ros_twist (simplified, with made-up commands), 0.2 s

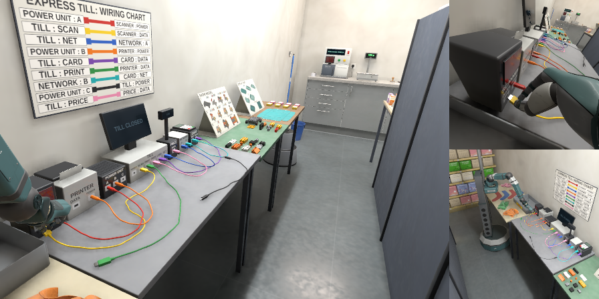R 617 -386 846, 46 18 -87, 31 -95 -3, 0, tips 19 38 123, 17 53 124, 6 45 63. Base. Camera -150 -241 1343, 62 -69 -36, -73 -68 5

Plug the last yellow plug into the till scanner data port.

twist: {linear: {x: -0.018, y: -0.006, z: -0.001}, angular: {x: -0.01, y: 0.02, z: -0.01}}
gripper: {position: 0.000}
thumb: {thumb_x: -0.008, thumb_y: -0.024, thumb_z: 0.007}
index: {index_x: -0.001, index_y: 0.022, index_z: 0.007}
middle: {middle_x: 0.000, middle_y: 0.000, middle_z: 0.000}
cmd_vel: {linear: {x: 0.000, y: 0.000}, angular: {z: 0.00}}
